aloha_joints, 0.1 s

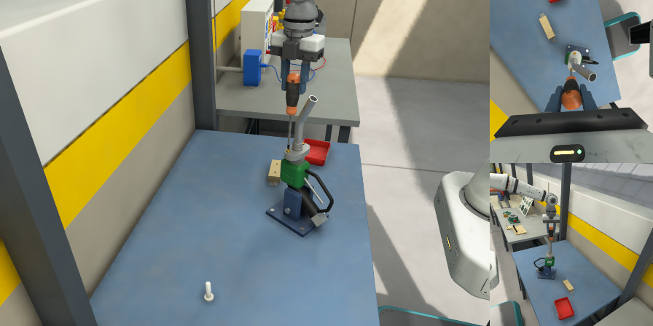R joints 4 15 96 0 69 100, 557 -35 402, 0 0 -100, -97 25 0, 33. Torso joints 511. Base. Camera 448 816 744, 22 -81 -55, -97 -26 0
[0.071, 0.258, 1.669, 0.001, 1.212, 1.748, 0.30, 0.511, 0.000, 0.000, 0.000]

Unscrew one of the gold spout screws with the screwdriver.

[0.067, 0.255, 1.673, -0.001, 1.211, 2.283, 0.21, 0.511, 0.000, 0.000, 0.000]
